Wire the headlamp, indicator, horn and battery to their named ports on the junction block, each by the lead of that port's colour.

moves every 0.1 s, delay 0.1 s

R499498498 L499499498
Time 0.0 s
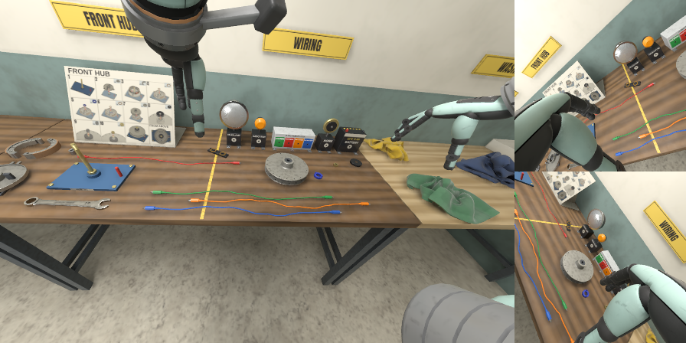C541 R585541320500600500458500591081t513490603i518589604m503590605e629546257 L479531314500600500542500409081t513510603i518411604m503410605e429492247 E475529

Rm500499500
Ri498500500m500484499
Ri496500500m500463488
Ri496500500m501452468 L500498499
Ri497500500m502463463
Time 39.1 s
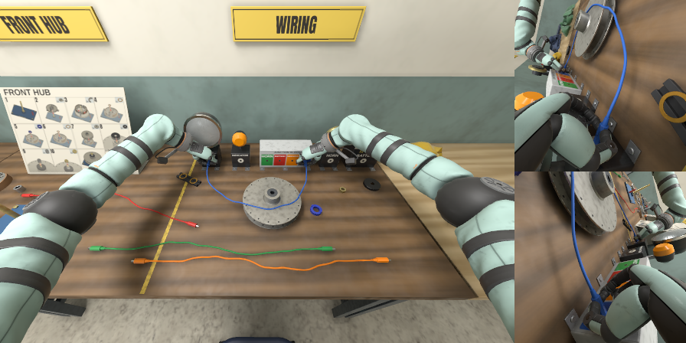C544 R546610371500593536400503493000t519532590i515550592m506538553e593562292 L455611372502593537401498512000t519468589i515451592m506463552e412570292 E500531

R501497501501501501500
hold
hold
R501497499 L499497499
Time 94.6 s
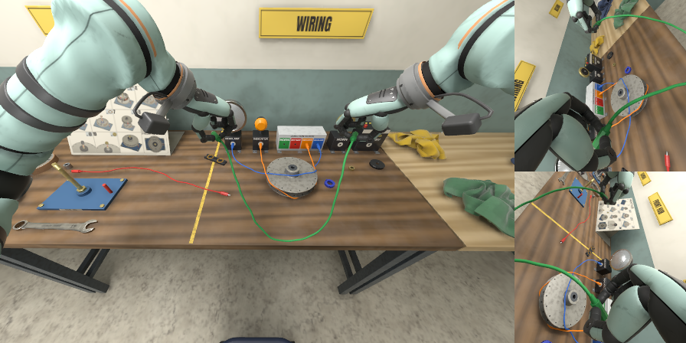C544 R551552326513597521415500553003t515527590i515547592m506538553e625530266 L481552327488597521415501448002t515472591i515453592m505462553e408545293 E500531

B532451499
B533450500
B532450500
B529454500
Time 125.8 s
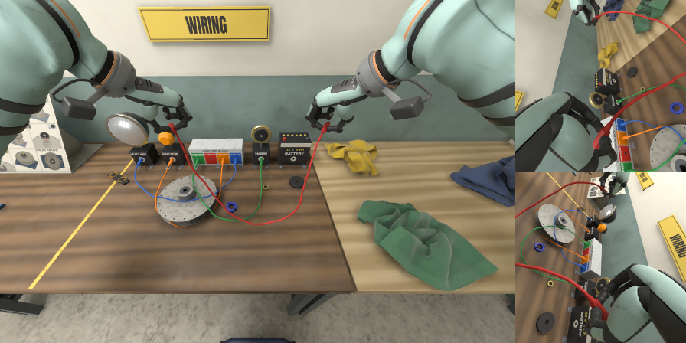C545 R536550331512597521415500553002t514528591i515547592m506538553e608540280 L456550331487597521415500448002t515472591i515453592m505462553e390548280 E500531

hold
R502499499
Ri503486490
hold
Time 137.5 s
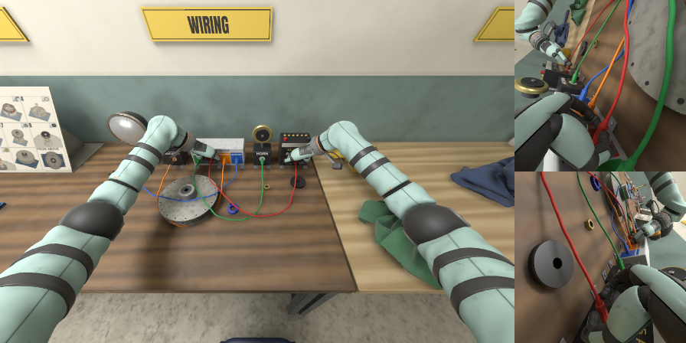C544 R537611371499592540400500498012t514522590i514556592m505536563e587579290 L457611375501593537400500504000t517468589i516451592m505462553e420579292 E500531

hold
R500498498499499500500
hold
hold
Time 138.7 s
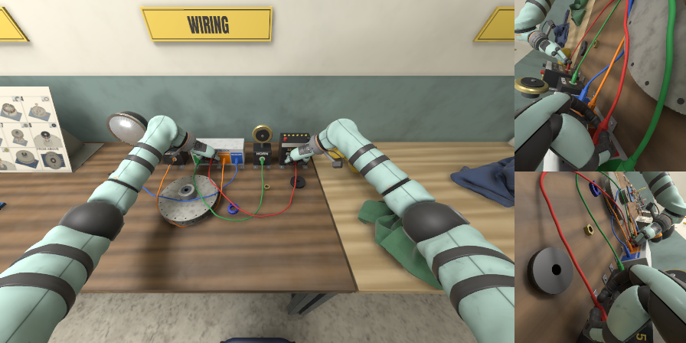C544 R536610370499593537400500497002t515527591i515548592m505536562e586578290 L457611375501593537400500504000t517468589i516451592m505462553e420579292 E500531

Rt500502500i501495500
Rt500503500i501495500
Rt500501499i500499499
Rt500503497i500497497m500500498
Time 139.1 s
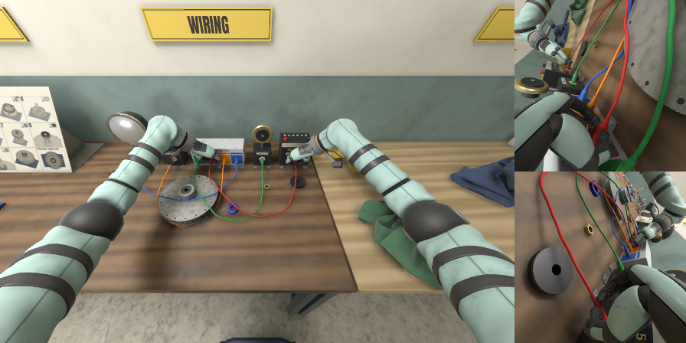C544 R536610370499593538400500497000t515528591i516545593m505536562e586578290 L457611375501593537400500504000t517468589i516451592m505462553e420579292 E500531

Rt500505496i500496496m500500497
Ri501496497
R500499499t500505498i501495498m500500497
Rm500500497
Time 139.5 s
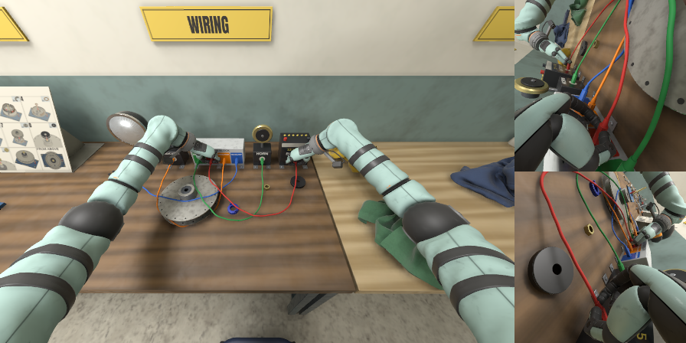C544 R536610370499593538400500497000t515528590i516545591m505536559e586578290 L457611375501593537400499504000t517468589i516451592m505462553e420579292 E500531

R501499499
Rt501506498m500500497
Ri501495498
R500499499m500500497
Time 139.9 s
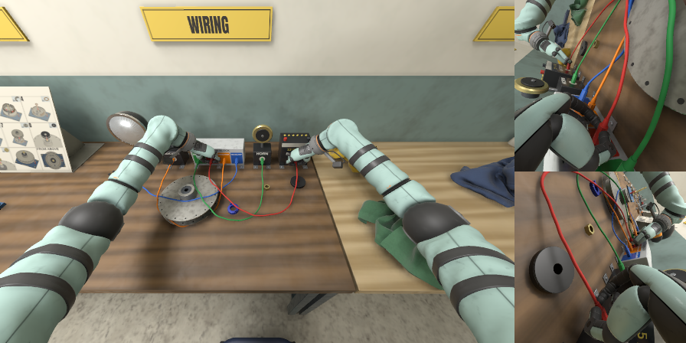C544 R536611370499593538400500497000t515529590i516544591m505536556e586578290 L457611375501593537400500504000t517468589i516451592m505462553e420579292 E500531

Rt500506497
Rt500507497m500501498
Rt501509496i501493496
Rt501514493i502488492m500501500
R500499500t502519489i503484488
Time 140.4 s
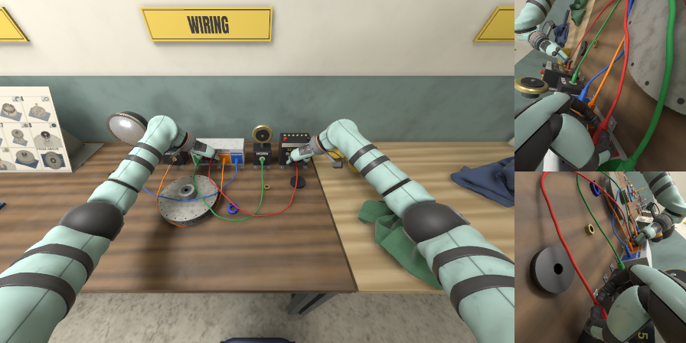C544 R536611370499593537400500497000t515530590i517543591m505537553e586578290 L457611375501593537400499504000t517468589i516451592m505462553e420579292 E500531

R500499501t502519488i503484487
R501498503m500500499
R501498505i504484488
R502498506
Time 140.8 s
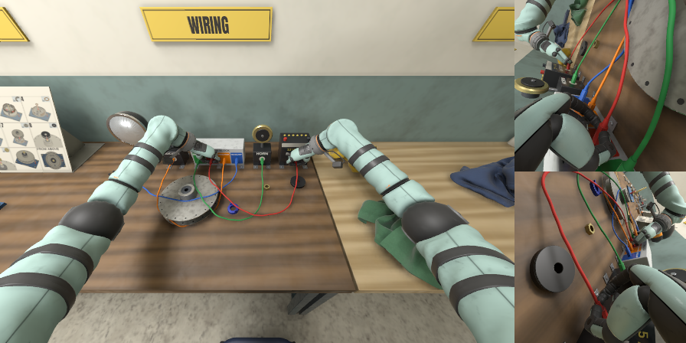C544 R536611371499593537400500497000t516531590i516543590m505537553e585578291 L457611375501593537400500503000t517468589i516451592m505462553e420579292 E500531

R502498507t502518489
R502498508
hold
hold
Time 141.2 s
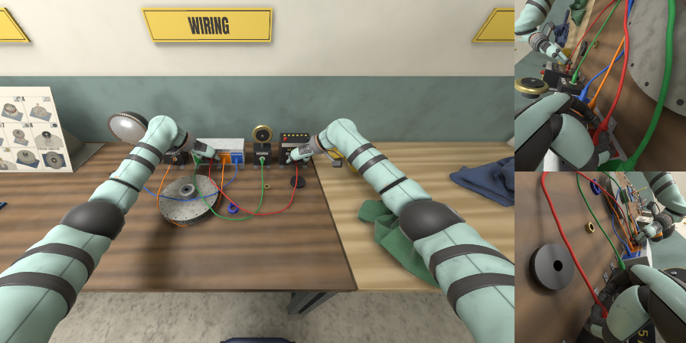C544 R537611372499593538400500497000t516531590i516543590m505537553e585578292 L457611376501593537400500503000t517468589i516451592m505462553e421579293 E500531

R501498504
R501498501
hold
R500498501
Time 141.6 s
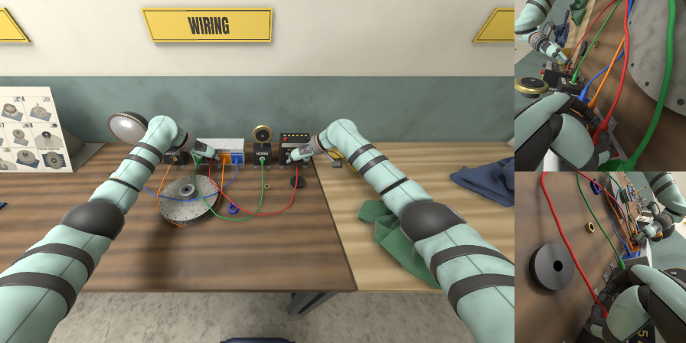C544 R537611371499593538400500497000t516531590i516543590m505537553e585578291 L457611375501593537400500503000t517468589i516451592m505462553e420579292 E500531

hold
hold
R500498499 L500497498
R501498498 L500497496t501480485i505524481
Rt501512493i502490493m500500502 Lt501492496i502510495
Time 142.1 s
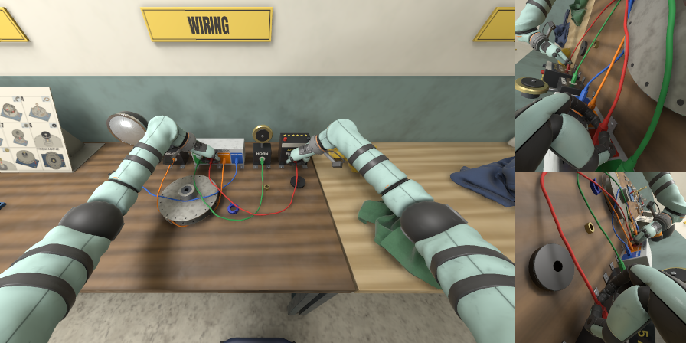C544 R536611371499593538400500497000t516531590i516543590m505537553e586578290 L457611374501593537400500503000t517468589i515451592m505462553e419580291 E500531

Rt500501498i500503499m500499506 Lt501500500i500500501
R502497499t499493501i498512501 L501497498t501501500i500499500
R502497499t499491502i498513501m500500507 Lt500501499i499498499
R501496499t499490502i498512501m500499503 L501497498t500502499i499498499
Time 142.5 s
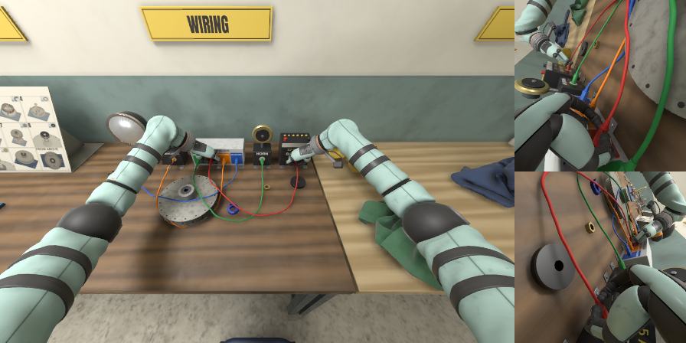C545 R537611370499593537400500497003t515528590i515550591m505536558e586578290 L457611374501593537400500503002t517470590i516449593m505462553e419580291 E500531

R501495498t499496500i499505500m500499503 L501495498t500505500i499495499m500500501
R501490496i500501500m500500502 L500490496t499508500i499494499m500501504
R500484494i500499500 L500484493t498506501i499496500m500500505
R500476489t500501500 L500475488i499499500m500500505
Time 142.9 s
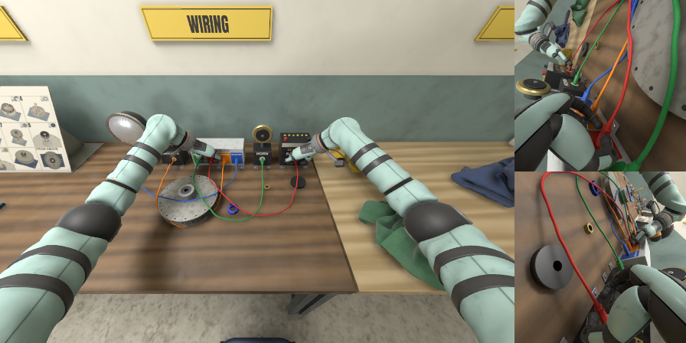C545 R537608370499593537400500497012t514522591i514557591m505536562e588577289 L457608373501593537400500503010t516476590i515444592m505463555e417579290 E500531

R500468482t500497500i500503500 L500468483t498503501i499498500m500500505
R500464473t499491501i499509500 L500464474t498508500i499492499m500501504
R500464467t499486501i499514501 L500464467t497513501i498487500m500501503e480499491
R500466462t499487503i499512503 L500466462t499513503i499487503
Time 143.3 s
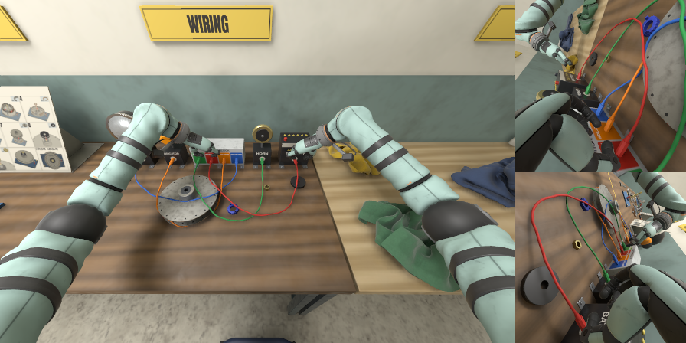C545 R537595361499593538400500498020t514517591i514562592m505536562e597572286 L457595364500593538400499503019t514482591i514439592m505463561e409578287 E500531

R500469460i499507502 L500468460i499491503m500500501
R500468461 L499468461
R500467465t500499500 L500467465i500499500
R500471473 L500471473
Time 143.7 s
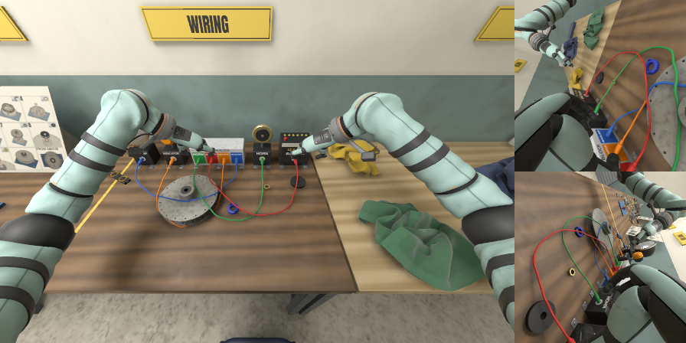C545 R537581344500592538400501498035t513507594i513572594m505536562e607566281 L457581348500593538400499503035t513493594i512428595m505463562e398574282 E500531

R500478482 L500477482
R500487491 L500487491
hold
R500498499
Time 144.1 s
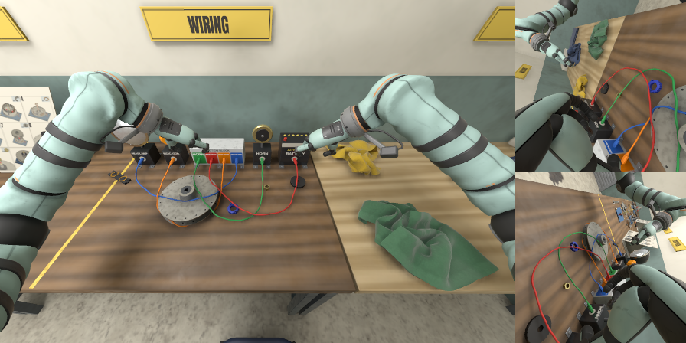C544 R537573338499593538400500497035t513507593i513572594m505536562e609562280 L457573341501593537400499503035t513493594i513428594m505463562e395570281 E500531

hold
hold
hold
hold
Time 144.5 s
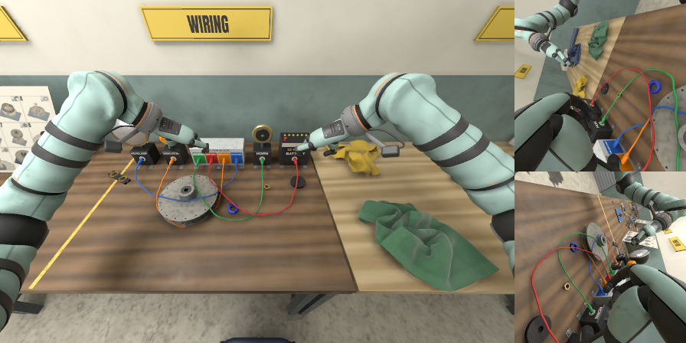C545 R537573338499593537400500497035t513507593i513572594m505536562e609562280 L457573341501593537400500503035t513493594i513428594m505463562e395570281 E500531

hold
R500499499
L500498499
hold
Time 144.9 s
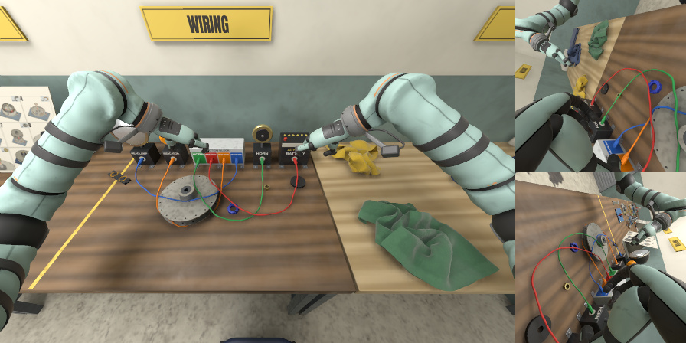C545 R537573338499593537400500497035t513507593i513572594m505536562e609562280 L457573341501593537400500503035t513493594i513428594m505463562e395570281 E500531

hold
hold
hold
hold
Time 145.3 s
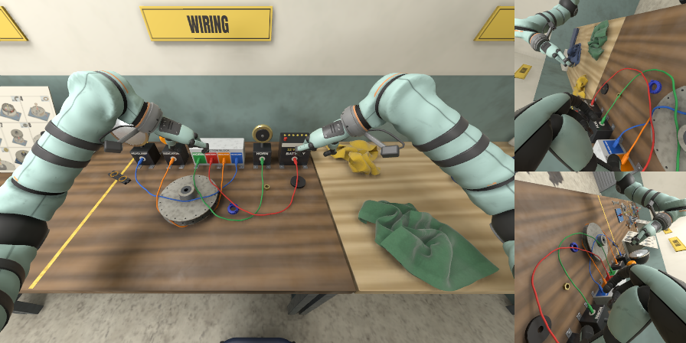C545 R537573338499593537400500497035t513507593i513572594m505536562e609562280 L457573341501593537400500503035t513493594i513428594m505463562e395570281 E500531

done
